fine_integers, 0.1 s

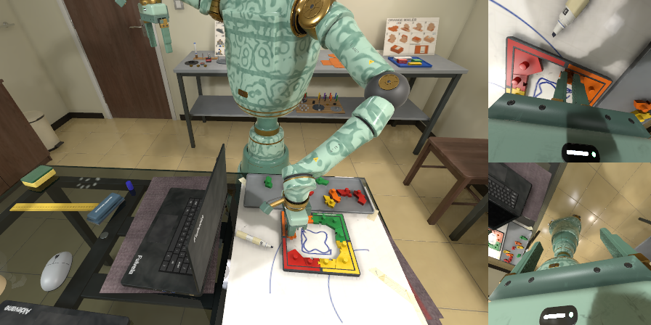R 386 -144 1207, 0 0 -100, 0 -100 0, 110. L 362 465 782, 1 0 -100, -58 -82 0, 11. Base. Camera 734 708 1390, -49 -60 -63, -76 65 -3
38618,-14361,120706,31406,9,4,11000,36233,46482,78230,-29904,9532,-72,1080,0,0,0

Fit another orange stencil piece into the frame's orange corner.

38609,-14374,120707,31408,8,2,11000,36155,46480,77958,-29897,9533,-73,678,13,-5,-1
